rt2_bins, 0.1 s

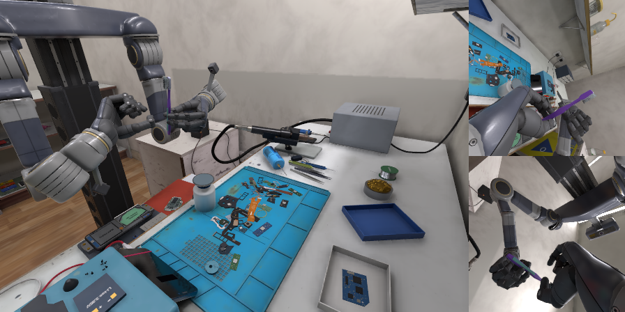R 410 -38 1010, 35 93 14, -90 29 34, 14, tips 17 27 107, 17 67 108, 6 43 74, -10 40 66, -21 39 60. L 417 13 983, -30 -95 5, -88 30 36, 6, tips 15 -35 125, 24 -56 126, 6 -56 126, -10 -43 56, -22 -42 51. Base. Camera 881 -358 1149, -52 73 -45, 82 57 -4

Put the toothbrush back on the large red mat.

0 130 134 129 129 128 129 222 128 130 128 129 127 127 128 128 128 128 128 128 128 128 128 128 128 128 128 128 128 255 128 128 128 128 128 128 128 128 128 128 128 128 128 128 128 128 128 128
